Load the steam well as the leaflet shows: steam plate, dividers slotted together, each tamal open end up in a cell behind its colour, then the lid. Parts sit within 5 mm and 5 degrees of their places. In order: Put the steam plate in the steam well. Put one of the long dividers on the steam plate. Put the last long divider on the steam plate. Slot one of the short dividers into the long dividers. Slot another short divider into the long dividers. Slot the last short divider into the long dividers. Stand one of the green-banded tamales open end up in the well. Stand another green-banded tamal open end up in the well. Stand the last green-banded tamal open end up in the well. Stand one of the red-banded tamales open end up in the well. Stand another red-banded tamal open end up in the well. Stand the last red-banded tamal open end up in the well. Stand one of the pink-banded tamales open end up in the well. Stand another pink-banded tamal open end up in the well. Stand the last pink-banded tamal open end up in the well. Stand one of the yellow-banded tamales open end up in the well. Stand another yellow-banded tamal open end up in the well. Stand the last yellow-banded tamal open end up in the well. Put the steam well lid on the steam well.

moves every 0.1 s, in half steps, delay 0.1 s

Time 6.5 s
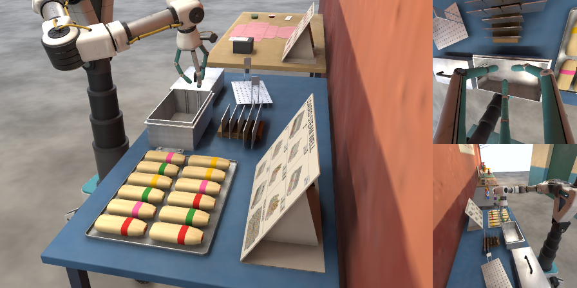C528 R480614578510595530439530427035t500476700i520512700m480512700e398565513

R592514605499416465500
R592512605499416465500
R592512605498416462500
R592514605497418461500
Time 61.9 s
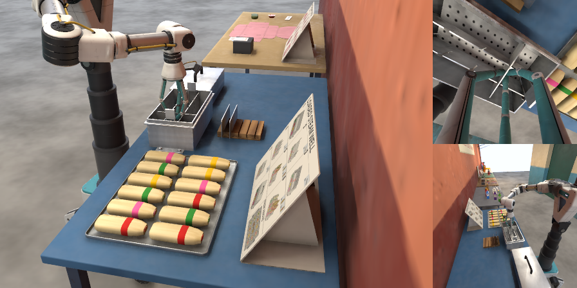C528 R459645571500600502478502402000t500495699i504505699m495505699e395562511

hold
Rt500513495i487489493m514490494
R500496503t500505498i496496498m505497498
Rt500499500i501500500m499500500
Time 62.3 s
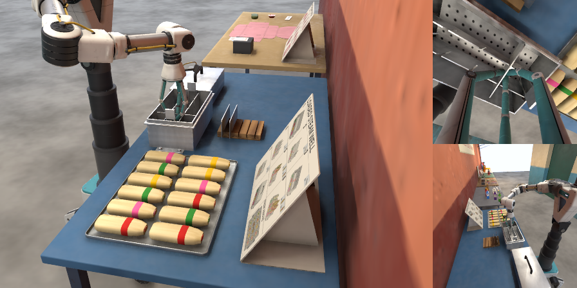C528 R459646571500600501478501402000t500494699i504505699m495505699e394562511

Rt500499500i501501500m499501500
Rt500499500i502501500m499501500
R500494503t500498500i503501500m498501500
R499484502t500494500i506502500m495502500
R500470503t500492499i511503500m492503500
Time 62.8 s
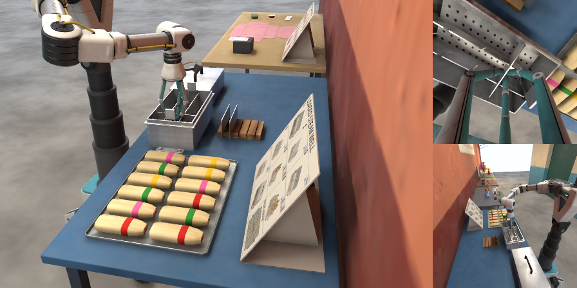C528 R459645571500600501478501402004t500492700i505506699m493506699e394562511

R502458504500502500500i511503500m495502500
R508452506500508500500t500497500i505501500m498500500
R521456510500520500500i501500501
R536464513500534500500
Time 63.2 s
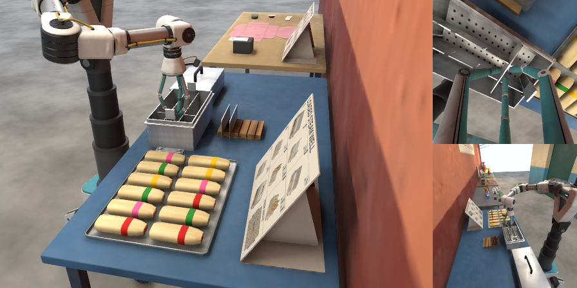C528 R460640571500600502477502403021t500484699i516509699m486509699e395560510

R548474515500542500500i499499500
R551482517499546502500m499500500
R551488517499546502500
R553490519499548502500
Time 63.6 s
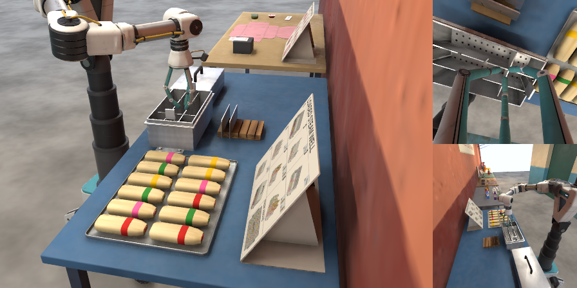C528 R467635573500600502457502410020t500483699i515508699m486508699e401559513

R553492519498548499500
R551494517498548499500
R551496517498546499500
R551496517500546500500
